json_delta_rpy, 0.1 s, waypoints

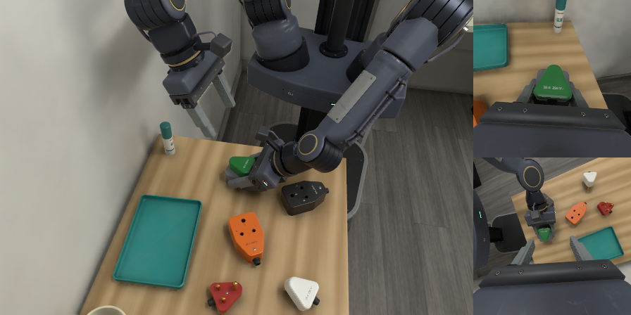R 572 -135 236, -4 40 -91, 99 -8 -8, 72. L 523 -108 21, -4 -74 -67, -100 5 0, 60. Camera 1038 76 708, -61 -23 -76, -35 94 0

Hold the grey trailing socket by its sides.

{"right": {"position": {"x": 0.0, "y": 0.1, "z": 0.0}, "rotation": {"roll": -0.4, "pitch": -0.1, "yaw": 0.8}}, "left": {"position": {"x": -0.7, "y": -20.2, "z": 1.0}, "rotation": {"roll": -0.1, "pitch": -0.1, "yaw": 0.3}, "grip": 0.45}}
